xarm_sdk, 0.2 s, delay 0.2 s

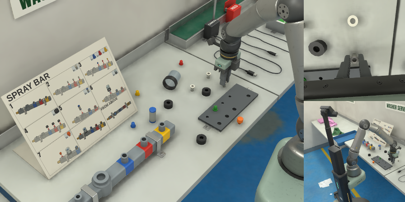R 413 -224 31, 0 0 -100, -20 -98 0, 18. Base. Camera 47 1017 1047, 36 -65 -67, -87 -49 0
arm.set_servo_cartesian([413.2, -224.1, 31.2, -179.9, 0.1, -11.5])
arm.set_gripper_position(137)
base.move(0.0, 0.0, 0.0)

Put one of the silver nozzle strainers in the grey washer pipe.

arm.set_servo_cartesian([413.4, -218.2, 51.2, -179.9, 0.1, -11.5])
arm.set_gripper_position(114)
base.move(0.0, -0.1, 0.0)
